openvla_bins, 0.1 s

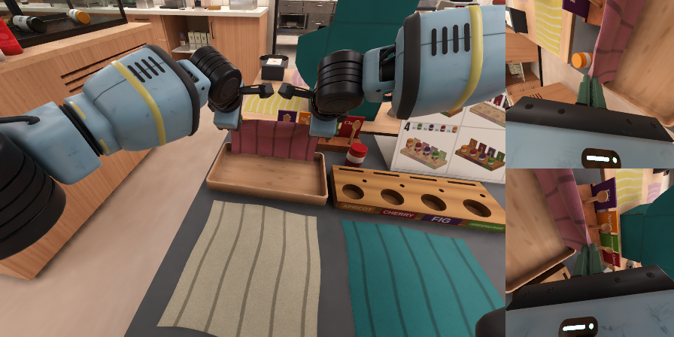R 159 -110 532, 11 11 99, 14 -99 9, 3. L -40 -133 561, 12 12 99, -13 99 -10, 3. Base. Head -14 42. Camera 410, 0 -74 -67

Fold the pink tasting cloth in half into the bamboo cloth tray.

127 132 127 128 128 128 0 127 132 127 128 128 128 1 128 128 128 128 128
